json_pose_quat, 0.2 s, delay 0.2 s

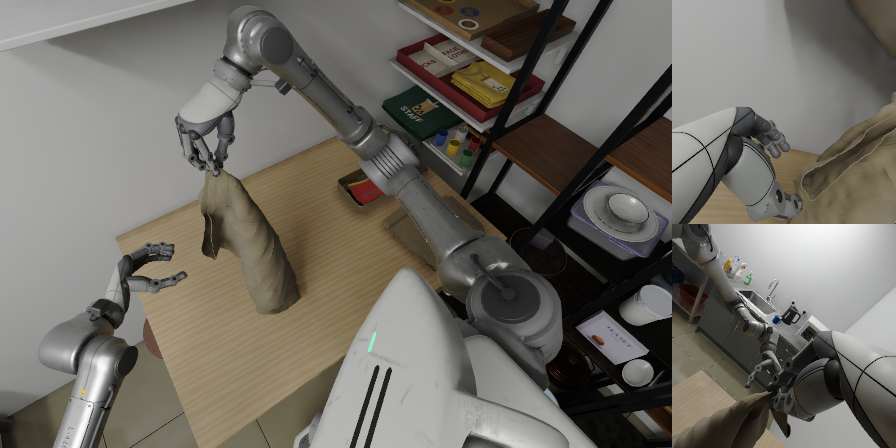R 609 -43 608, -3 20 -98, -14 97 20, 0, tips 17 40 135, 30 54 136, 7 57 137, -11 51 132. L 612 112 394, -1 -91 -41, -100 1 0, 57, tips 13 -14 134, 25 -87 135, 7 -88 135, -12 -88 132. Base. Camera 114 52 1087, 44 -35 -83, -60 -80 2
{"right": {"position": [0.609, -0.043, 0.608], "rotation": [0.007, 0.069, -0.993, -0.099], "gripper": 0.000, "thumb": [0.017, 0.040, 0.135], "index": [0.030, 0.054, 0.136], "middle": [0.007, 0.057, 0.137], "ring": [-0.011, 0.051, 0.132]}, "left": {"position": [0.612, 0.112, 0.394], "rotation": [0.385, 0.591, -0.597, 0.381], "gripper": 0.057, "thumb": [0.013, -0.014, 0.134], "index": [0.025, -0.087, 0.135], "middle": [0.007, -0.088, 0.135], "ring": [-0.012, -0.088, 0.132]}, "base": [0.000, 0.000, 0.000]}

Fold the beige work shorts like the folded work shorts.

{"right": {"position": [0.609, -0.044, 0.609], "thumb": [0.021, 0.070, 0.122], "index": [0.022, 0.039, 0.129], "middle": [0.006, 0.047, 0.131], "ring": [-0.011, 0.052, 0.132]}, "left": {"position": [0.609, 0.093, 0.390], "rotation": [0.364, 0.625, -0.559, 0.406]}}
